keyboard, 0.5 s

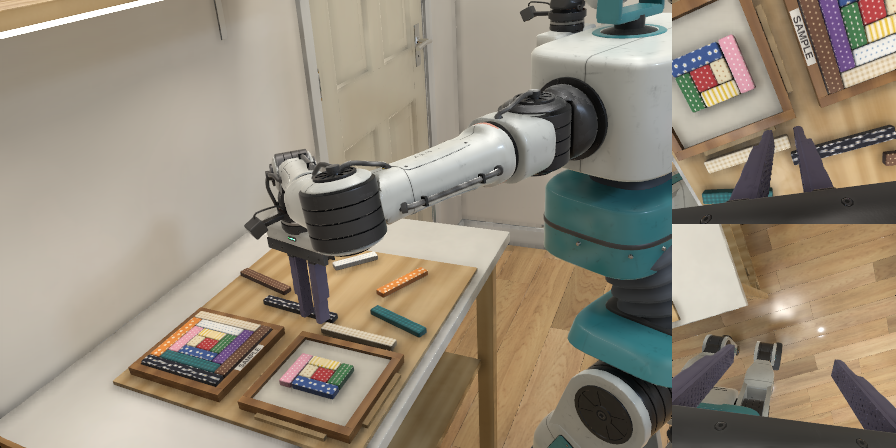R 425 418 1297, 0 100 0, 80 0 60, 128. L -106 606 931, 0 100 0, -75 0 66, 26. Camera 669, -5 43 90, 99 11 0

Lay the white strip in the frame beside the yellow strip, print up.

L> d34 f1 w120 e14 z7
